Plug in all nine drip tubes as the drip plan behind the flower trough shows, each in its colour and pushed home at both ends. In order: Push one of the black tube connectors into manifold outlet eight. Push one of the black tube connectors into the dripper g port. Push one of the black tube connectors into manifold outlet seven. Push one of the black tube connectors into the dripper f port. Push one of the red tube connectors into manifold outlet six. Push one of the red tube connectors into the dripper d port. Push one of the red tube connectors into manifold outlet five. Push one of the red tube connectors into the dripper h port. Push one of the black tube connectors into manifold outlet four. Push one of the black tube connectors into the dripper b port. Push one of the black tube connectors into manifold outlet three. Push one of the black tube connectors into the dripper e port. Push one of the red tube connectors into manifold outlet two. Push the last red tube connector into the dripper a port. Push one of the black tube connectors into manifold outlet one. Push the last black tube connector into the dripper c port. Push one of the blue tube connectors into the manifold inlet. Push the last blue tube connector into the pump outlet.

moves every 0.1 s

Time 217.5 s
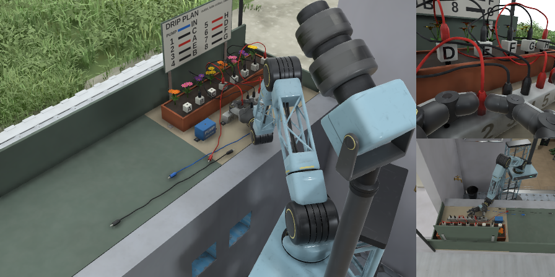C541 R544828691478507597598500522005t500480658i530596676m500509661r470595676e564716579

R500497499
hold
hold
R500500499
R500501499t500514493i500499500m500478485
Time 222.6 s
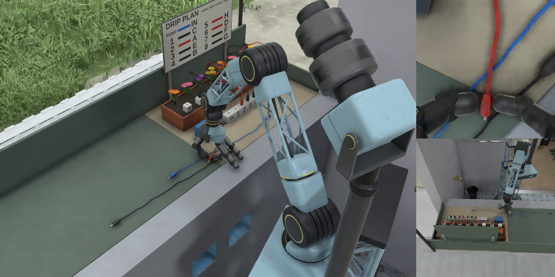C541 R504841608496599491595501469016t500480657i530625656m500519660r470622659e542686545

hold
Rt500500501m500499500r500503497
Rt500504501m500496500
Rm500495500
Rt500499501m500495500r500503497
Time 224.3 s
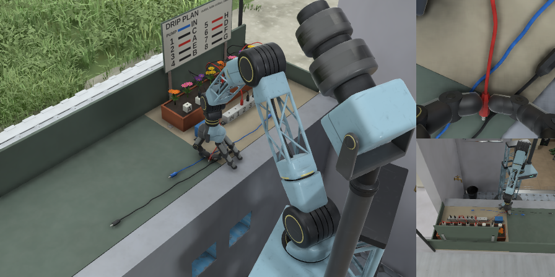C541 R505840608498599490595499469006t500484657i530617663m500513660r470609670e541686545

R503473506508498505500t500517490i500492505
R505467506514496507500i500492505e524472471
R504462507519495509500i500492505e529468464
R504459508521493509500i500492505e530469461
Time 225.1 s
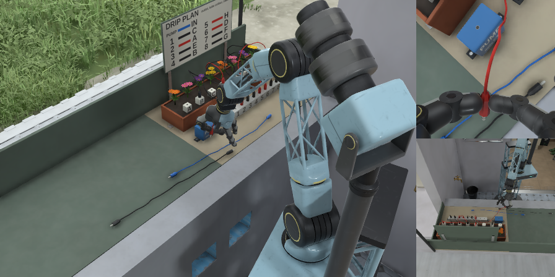C541 R505809618476590536596529493006t500484657i530597675m500513660r470603674e561666519

R488458523523491505500
R485458526523491504500
R482458528524492503500
R479459531524493501500
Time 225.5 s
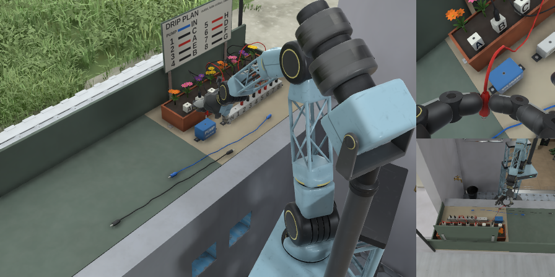C541 R500791629465572560594532516006t500484657i530595676m500513660r470602674e566663513

R474462535525494500500e488502502
R473465540525495499500e482506510
R473477547525498498500e473513523
R471492550526500497500e464521537
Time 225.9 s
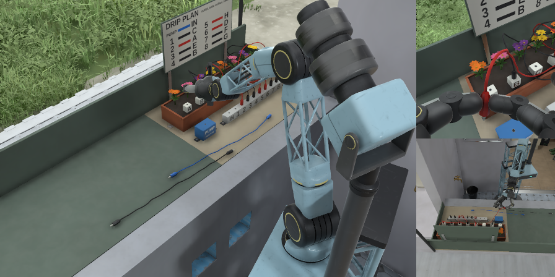C541 R489776646461549578592521533006t500484657i530595676m500513660r470602674e559666517

R474512546523502497500
R481526537520503498500
R485532529519503499500
R488538521517503500500
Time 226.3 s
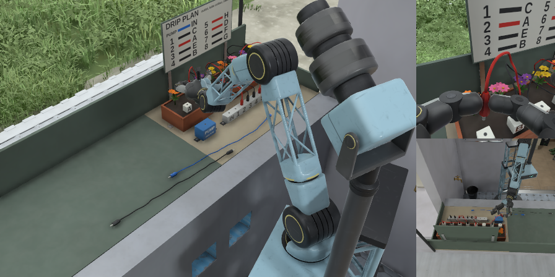C541 R481783663465525590594506534006t500484657i530595676m500513660r470602674e544678535

R492544513516504500500
R496543506512503500500
R497536502507501500500
R499523501
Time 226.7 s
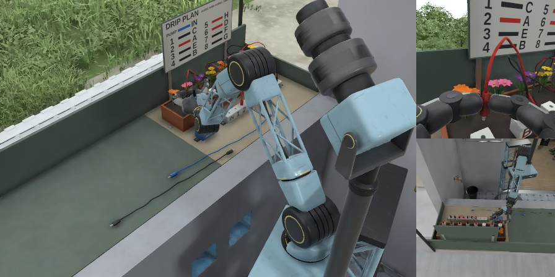C541 R478798667469511594595500532006t500484657i530595676m500513660r470602674e533693549

hold
hold
hold
hold
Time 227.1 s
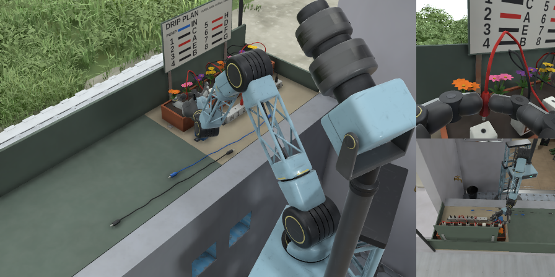C541 R478801667469510594595500532006t500484657i530595676m500513660r470602674e532695551

R500502499
R501506498501500499500
R501510497503501499500
R501511498
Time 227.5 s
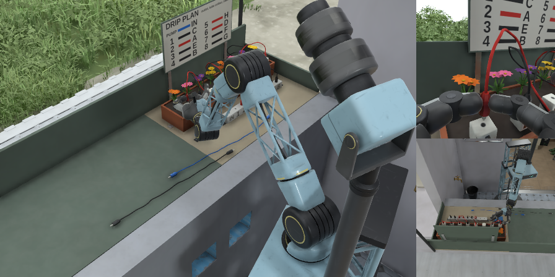C541 R479804666469508595595499531006t500484657i530595676m500513660r470602674e531697552

R500509499
R501506500501500500500
R500506500
R499506500
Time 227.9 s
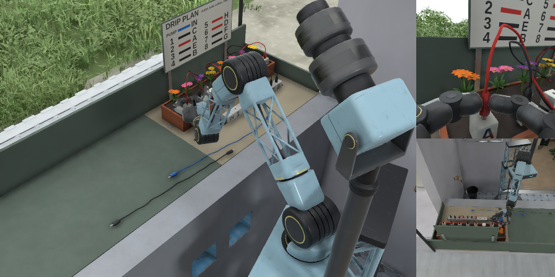C541 R479806666469507595595498531006t500484657i530595676m500513660r470602674e529699554

R500505500
hold
hold
hold
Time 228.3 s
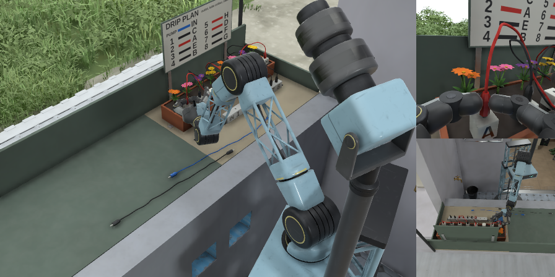C541 R479807666469507595595498531006t500484657i530595676m500513660r470602674e529700554

R500504500
R500507500
R500509500
R500511500
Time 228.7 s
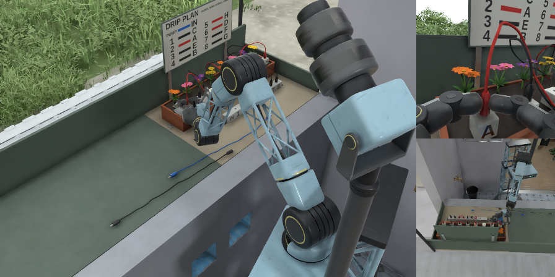C541 R479808666469507595595498531006t500484657i530595676m500513660r470602674e528701555

R500512500
R500511500
hold
hold
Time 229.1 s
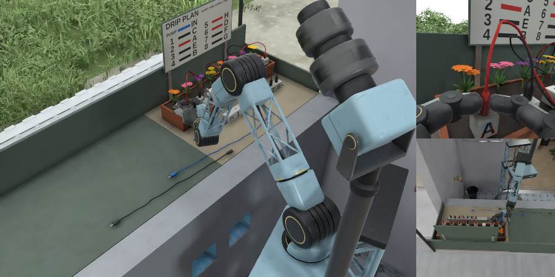C541 R479809666469506595595498531006t500484657i530595676m500513660r470602674e528702555

R500504500
R500499500
R500499500
R500499500
hold
